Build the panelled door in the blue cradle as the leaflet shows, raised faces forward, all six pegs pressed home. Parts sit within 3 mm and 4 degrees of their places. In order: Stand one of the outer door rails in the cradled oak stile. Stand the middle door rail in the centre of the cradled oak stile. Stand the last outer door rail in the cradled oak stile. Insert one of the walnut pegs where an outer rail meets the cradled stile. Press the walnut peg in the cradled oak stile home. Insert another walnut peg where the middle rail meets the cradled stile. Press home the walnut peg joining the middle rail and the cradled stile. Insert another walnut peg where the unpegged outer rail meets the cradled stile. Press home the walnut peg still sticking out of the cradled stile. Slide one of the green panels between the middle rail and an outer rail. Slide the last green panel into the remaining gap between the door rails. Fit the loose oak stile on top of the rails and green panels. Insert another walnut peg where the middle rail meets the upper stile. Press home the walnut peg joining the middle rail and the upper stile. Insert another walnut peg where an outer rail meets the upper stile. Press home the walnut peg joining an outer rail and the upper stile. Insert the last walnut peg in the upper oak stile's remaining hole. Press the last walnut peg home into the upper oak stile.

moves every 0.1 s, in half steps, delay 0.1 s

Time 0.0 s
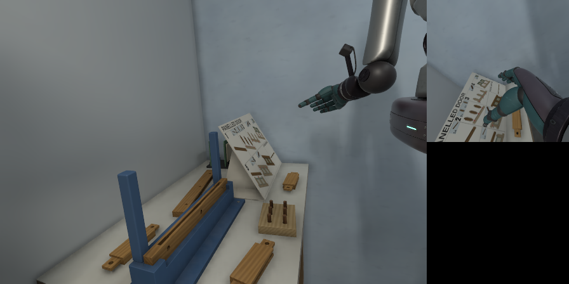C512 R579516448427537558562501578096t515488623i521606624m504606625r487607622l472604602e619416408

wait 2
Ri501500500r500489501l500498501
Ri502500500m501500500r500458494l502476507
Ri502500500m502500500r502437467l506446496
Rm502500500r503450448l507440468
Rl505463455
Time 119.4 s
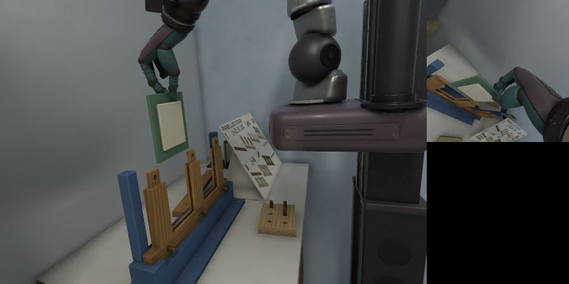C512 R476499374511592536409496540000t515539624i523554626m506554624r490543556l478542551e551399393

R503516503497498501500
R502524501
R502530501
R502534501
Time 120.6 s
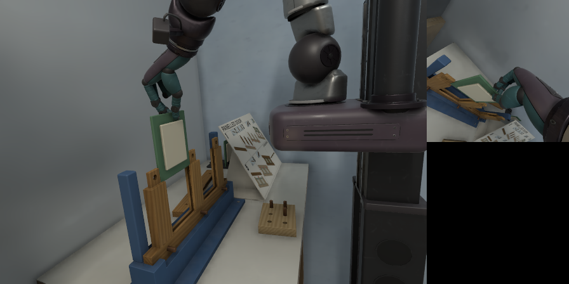C512 R476510374510593535408496539000t515539624i523554626m506554625r490543556l478542551e544400391

hold
hold
R502524501e470506499
R502550501e447512493
R501574503e427520485
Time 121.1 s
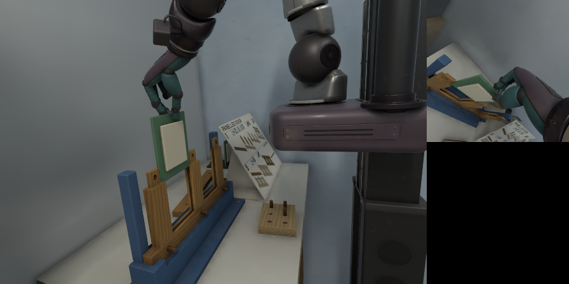C512 R476511374510593535408495539000t515539624i523554626m506554625r490543556l478542551e541401391

R502582501
R502582501t503538479m499484491
R504582501
R504584501
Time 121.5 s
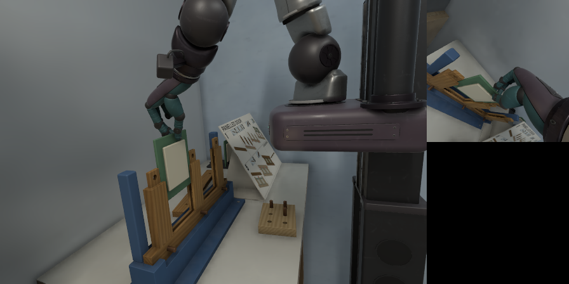C512 R476522374510593535408496539000t515539624i523554626m506554625r490543556l478542551e532404388

R504582501
R504570501
R504554501
R503538503
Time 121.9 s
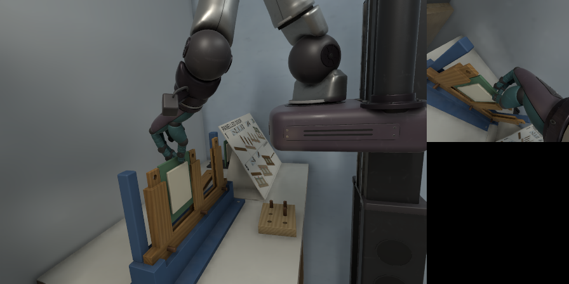C512 R476535374511593535408496539000t514539624i523554626m505554625r490543556l478542551e520410384

R501526503
R502516501
Rt502530486i496483492m500487493
Rt500511497i499494498m500495498
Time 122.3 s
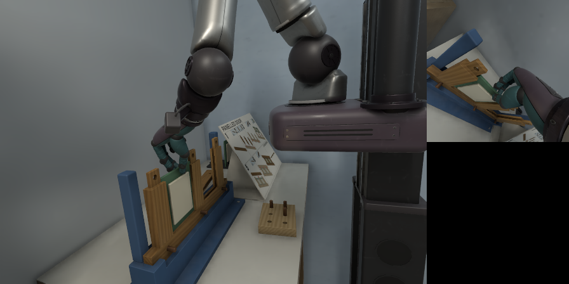C512 R476541374510593535408496539000t514539624i523554626m505554625r490543556l478542551e515413381

Rt500499500i501501500m500501500
Rt501497500i501503500m499503500
Rt501496500i500505500m500505500
Rt501493499i500510499m500509500r500498503l501498502
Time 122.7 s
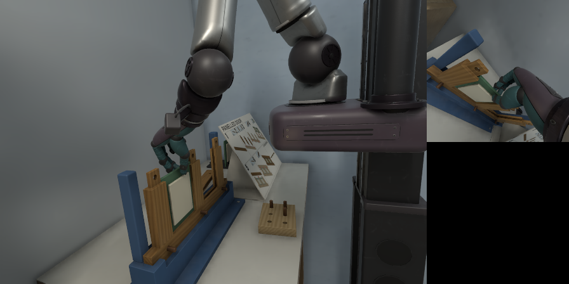C512 R476541374510593535408495539004t514536625i523555626m505556625r490543556l478542551e515413381

Ri501507499m501506500r500497504l501497503
Rt500497500r500498506l500498505
Ri501500500
Ri500499500l500500502
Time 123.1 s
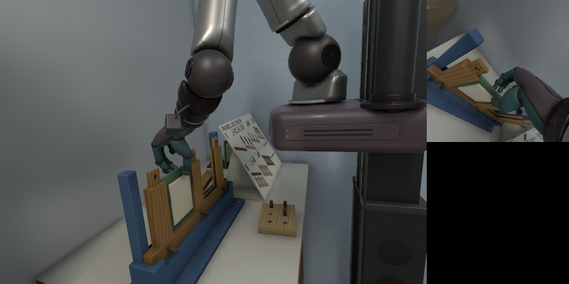C512 R476541374510593535408496539018t515530624i524564625m506563625r490540561l478539555e515413381

Rr500500502l501500502
Rr500500502
Rr500500502l501500502
Rr500500502l500500502
hold
R503494503t500498500i500502500m501502500r500500501
R502474505500502500500
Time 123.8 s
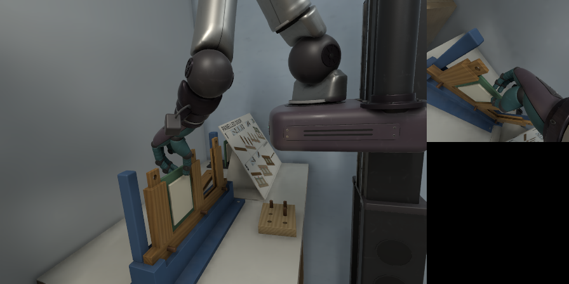C512 R476541374510593535408496539017t515530624i524563625m506563625r490540566l478539559e515413381

R503450510501508503500t500498500i500503500m500502500
R502434522502520507500
R504430540504532512500t501499500m500501500
R505436555504542517500
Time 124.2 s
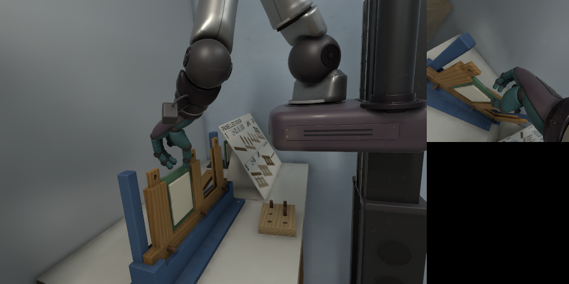C512 R476534376510593535410494544022t514528624i524566625m506565625r490540566l478539559e521409384

R506444569504546517500t500499500m500501500
R508452576506548517500t500499500
R509462583506548517500i500501500
R512472588506548517500
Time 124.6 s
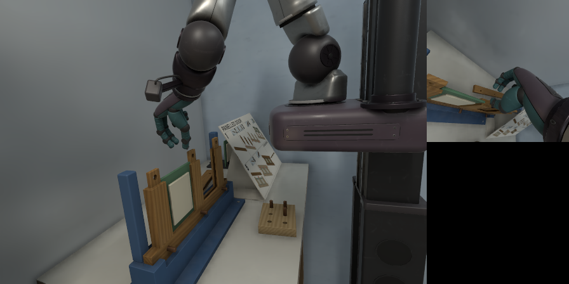C512 R476525386511593535425485564024t515527624i524566625m506566625r490540566l478539559e527406387

R511478594506548517500t500499500m500501500
R514486597506548517500
R515492602507548515500
R517496603509548516500
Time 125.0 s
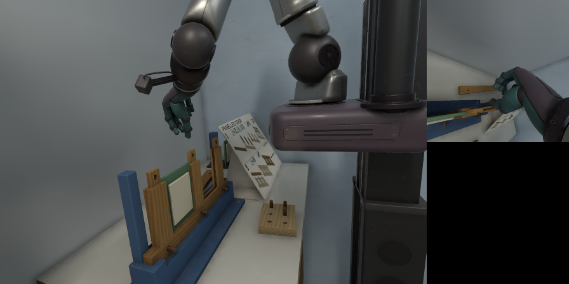C512 R478522399511593535443477579025t515527624i524567625m506567625r490540566l478539559e528405389

R519500603509548516500
R518502605508548518500
R520504606506548517500
R519506608506548517500
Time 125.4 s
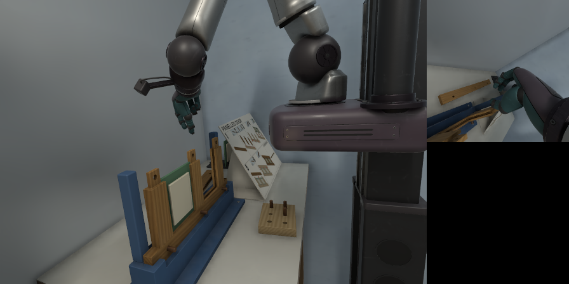C512 R480522415512593536467470590025t515526624i524567625m506567625r490540566l478539559e526406392

R521508608506548517500
R521510608509548516500
R523512607509548516500e465518519
R523512607509548516500
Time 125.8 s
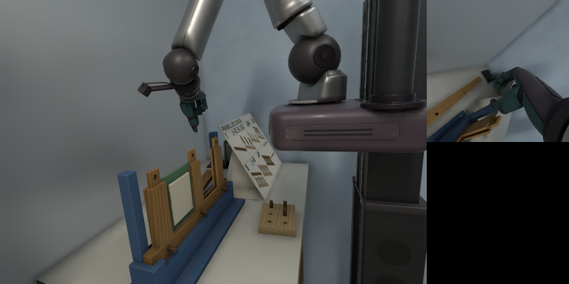C512 R483523431513593535494465594025t515526624i524567625m506567625r490540566l478539559e522408395

R523512607508548518500
R525514608508548518500
R526514611508548518500
R527514609508548518500
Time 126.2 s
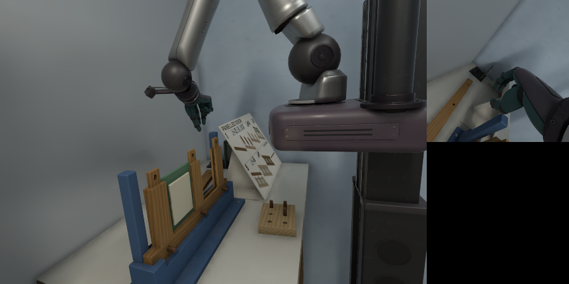C512 R486526448514592536522462590026t515526624i524567625m506567625r490540566l478539559e517411399

R527514609506548517500
R528514607506548517500
R529516609508548518500
R530516608508548518500
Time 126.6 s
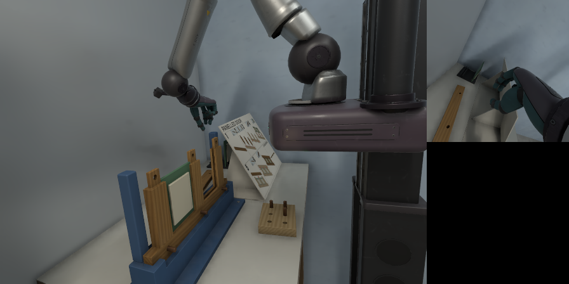C512 R490528467515592536551462577026t515526624i524567625m506567625r490540566l478539559e510416408

R530516608508548518500
R530516606508546518500
R530516606508546518500
R531518604508546518500e479540561
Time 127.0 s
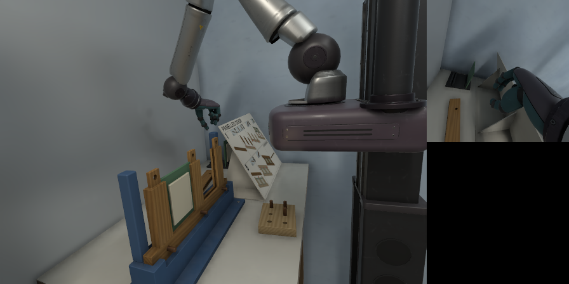C512 R494531482515592536570465562026t515526624i524567625m506567625r490540566l478539559e507420415

R533518605507548520500e484542565
R534518603507548520500e487544568
R534518603507548520500
R534518601507546520500
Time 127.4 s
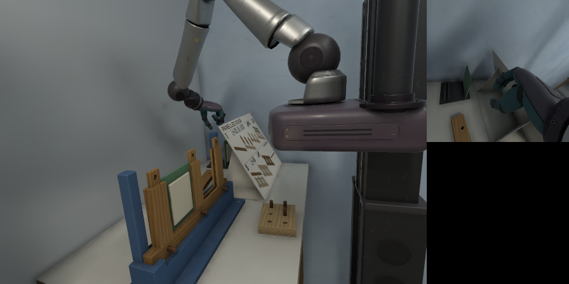C512 R499534500515592536588471537026t515526624i524567625m506567625r490540566l478539559e505428428

R535518599506546517500
R536518597506546517500
R536518597506546517500
R535520594507548520500
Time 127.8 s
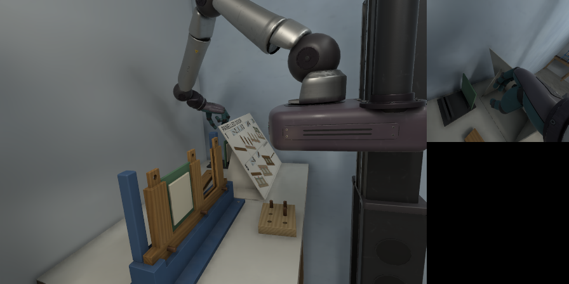C512 R505537516515592535597479512026t515526624i524567625m506567625r490540566l478539559e506436441

R534520592507548520500
R531520587507548520500e539562588
R530520584507546520500e551566592
R530522580507546520500e556570590
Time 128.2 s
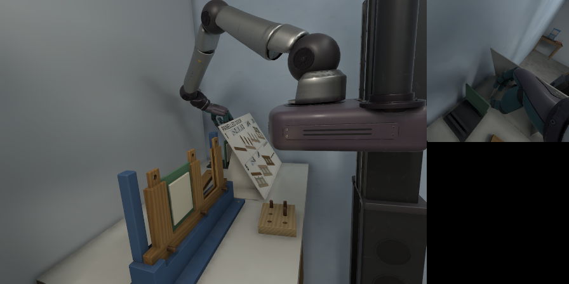C512 R509540529515593535599488489026t515526624i524567625m506567625r490540566l478539559e508443450

R527528575508544518500e555580585
R522546560505536515500e543586572
R518560543503524510500e536584558
R512552524502512505500e524562539
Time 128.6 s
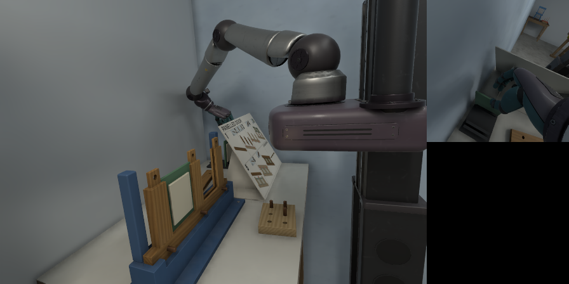C512 R513545541514593535594499465026t515526624i524567625m506567625r490540566l478539559e517455464

R507532511
hold
hold
hold
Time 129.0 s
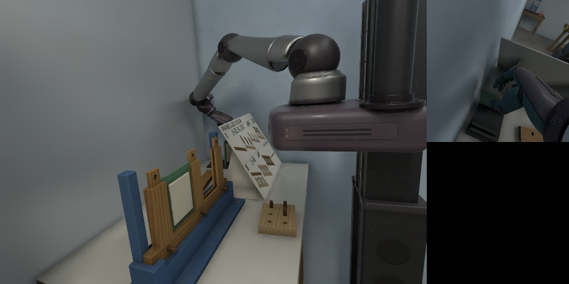C512 R514551544514593535592501460026t515526624i524567625m506567625r490540566l478539559e520463469

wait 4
R500496494
hold
R500496494
hold
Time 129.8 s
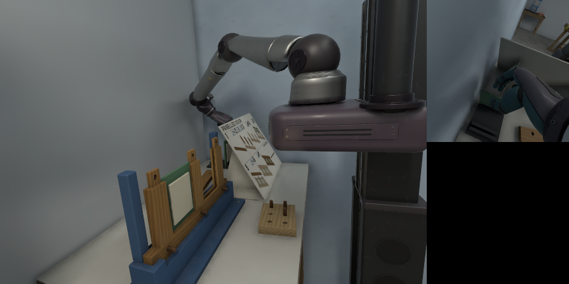C512 R514551544514593535592501460026t515526624i524567625m506567625r490540566l478539559e520462469

hold
hold
R504518495
R507536494501500503500
R507548492
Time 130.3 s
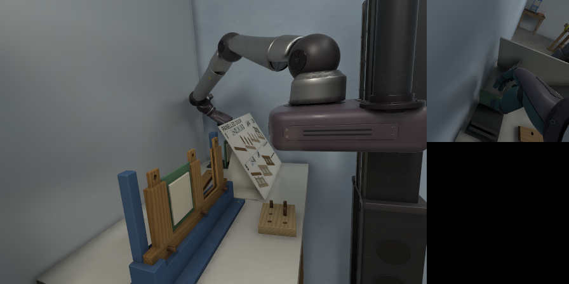C512 R514552544514593535592501461026t515526624i524567625m506567625r490540566l478539559e520462469

R506544496t500505500i500496500m500496500
R503532497
R501518498t500505500i500496500m500496500
Rt500504500i500496500m500496500
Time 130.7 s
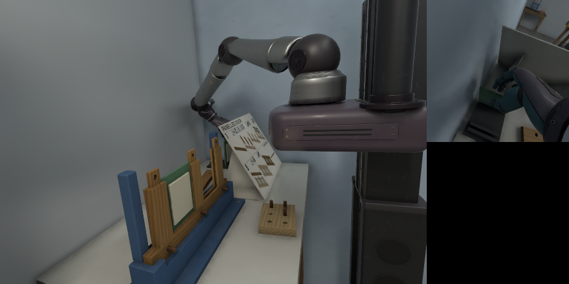C512 R515559543513593535592502461019t515530624i524564625m506564625r490540566l478539559e520465470

R501502496t500504500i500496500m500496500
Rt500504500i500496500m500496500
Rt500504500i500496500m500495500
Rt500504500i500496500m500495500
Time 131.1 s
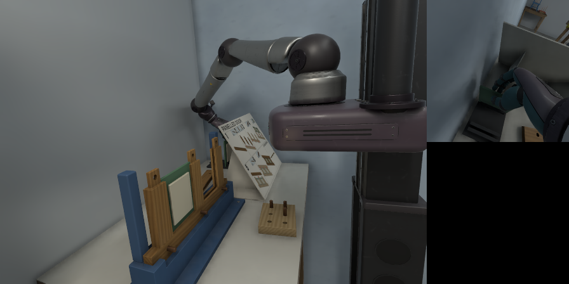C512 R515560543513593535592502461010t515535624i524559625m506560625r490540566l478539559e520466470

Rt500504500i500496500m500495500
Rt499500500i500495500m500501500
Rt500500499i500495500m500501499
Rt501509497i499497499m500495498
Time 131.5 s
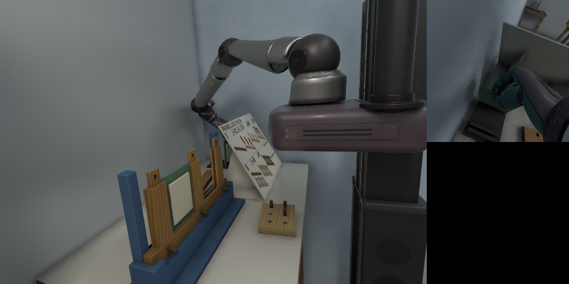C512 R515560543513593535592502461005t515536625i524555626m506557625r490540566l478539559e520466470

Rt503526490i497491496m499487495r500500498l501501498
Rt505539480i496484491m499482491r500500497
Rt506540477i496481490m498479488r500500497l501500497
Rm499478487r500500497l501500498
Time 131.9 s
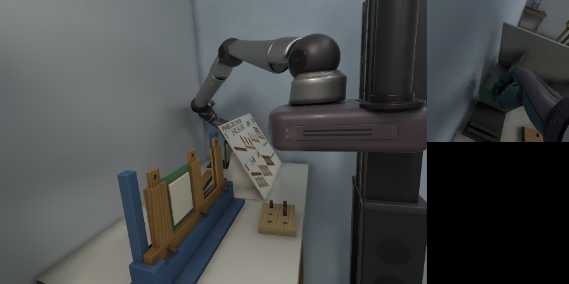C512 R515560543513593535592502460001t515539624i525554625m505556626r490540564l479540558e520466470

Rr500500497l501500498
Rt505539478i498481491r500500497l500500498
Rm498478486r500500497l500500498
hold
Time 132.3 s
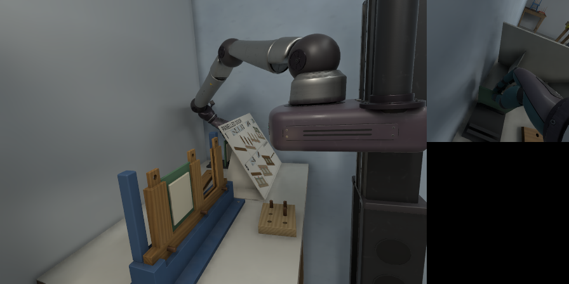C512 R515560543513593535592501460001t516539624i522554625m507556626r490540560l479540555e520466470

Ri497482491r500501497l500501498
R501490498
R501476498
R501460498t504538478m498477485r500501499l500501498
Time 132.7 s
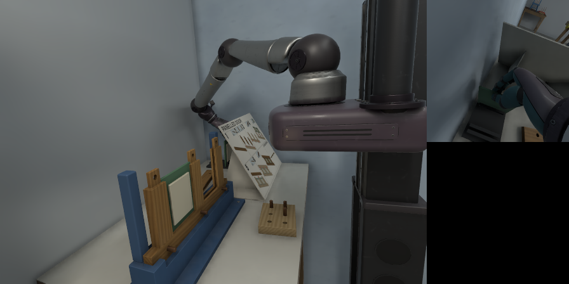C512 R515560543513593535592502460001t516539624i520554625m507556626r490541557l479540552e520466470

R501450498
R499440487t504537479i499480490r500501499l500501499
R496434466501502503500i499479490m499481488r499501499
R488428436499502504500e501410464
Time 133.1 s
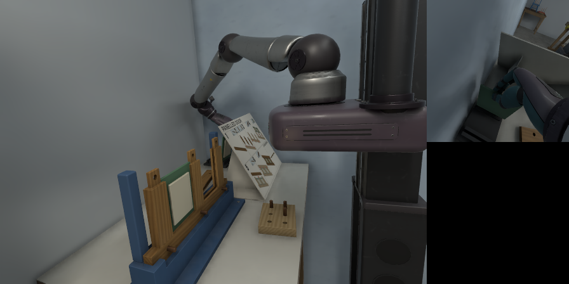C512 R515554543513593535592502461000t516540624i521555625m506553624r490542556l478541551e521462469

R480426407498502506500i497481491
R473424385
R469426373499500504500
R467428368499500504500t503537479i497480490r500501500
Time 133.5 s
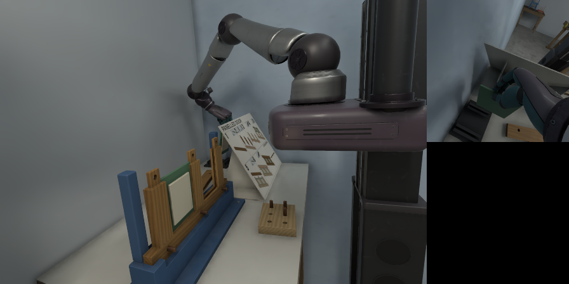C512 R512543532511593535592504460000t516540624i522555625m505553624r490542556l478542551e521446462

R466430365
R466432365
R466432365499500502500i494483492
R465432367
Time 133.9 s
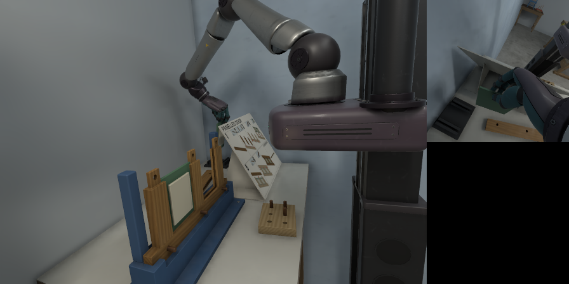C512 R505530509509593535592506460000t514539624i527553625m505554625r490543556l478542551e523427448

R465432367501500503500e510434418
R465432367
R466432365502500501500
R468434366
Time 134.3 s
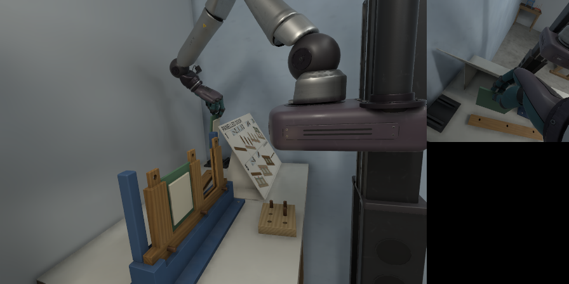C512 R499520488508593536592507461000t514539624i526553625m505554625r490543556l478542551e525417435

R468434366503498499500
R468434366
R470434365503498499500
R471436363503498497500
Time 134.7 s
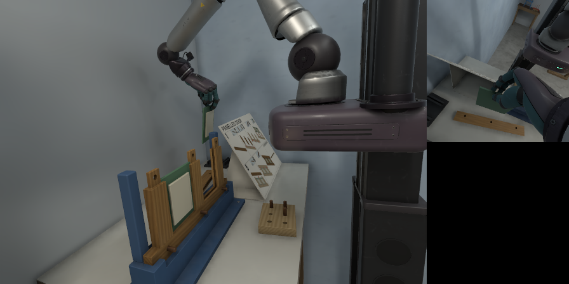C512 R494511470508593537592507461000t514539624i526553625m505554625r490543556l478542551e527412427

R473438363t506537479i494482491m499480487
R475442362501498496500
R480446362500500496500
R489454361500500494500t505537479i499479489m498481488
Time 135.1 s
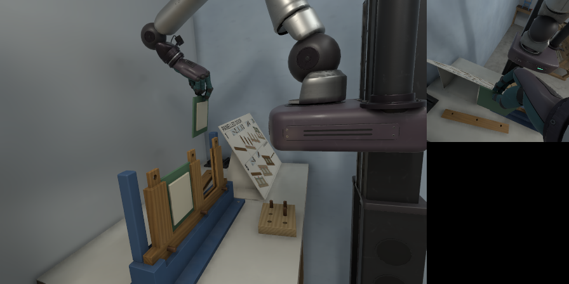C512 R489501448509592538592507462000t515540624i520555625m506553624r490543556l478542551e530407417

R496462364498502493500e505494482
R505474369497504492500e503504525
R514484379493506491500t502538479i496481491m498482489e499520570
R519492387490508492500e490538605
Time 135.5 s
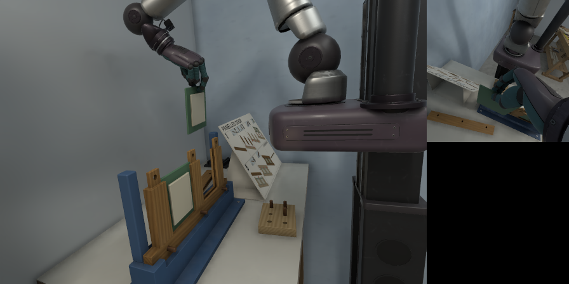C512 R488495426512592538592504462000t517539624i524554625m507553624r490543556l478542551e531406413

R520504407489508494500e482546604
R517522434491506496500i494483491e474542580
R513532460
hold
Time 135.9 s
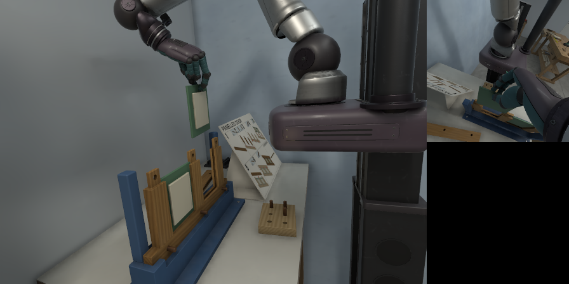C512 R490496409517593534591498459000t514538624i527552624m506554625r490543556l478542551e528413429

R505514491498502499500t506539478i492487493m499480487
hold
Ri494485492
Rt506538479i500480491m499481488
